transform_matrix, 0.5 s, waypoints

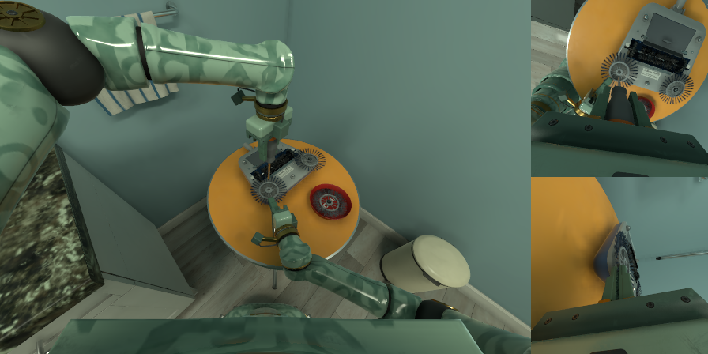R 455 -20 811, 93 28 -24, 24 5 97, 2. L 506 -8 992, 1 2 -100, 73 -68 -1, 32. Base. Head 0 52. Camera 154 0 1334, 61 0 -79, 0 -100 0
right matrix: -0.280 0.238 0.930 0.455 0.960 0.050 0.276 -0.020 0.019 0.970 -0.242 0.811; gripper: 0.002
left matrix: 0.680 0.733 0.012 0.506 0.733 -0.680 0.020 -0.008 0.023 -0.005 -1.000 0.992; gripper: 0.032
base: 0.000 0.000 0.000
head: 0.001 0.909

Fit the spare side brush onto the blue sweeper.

right matrix: -0.279 0.237 0.930 0.454 0.960 0.050 0.275 -0.023 0.018 0.970 -0.242 0.811; gripper: 0.000
left gripper: 0.000
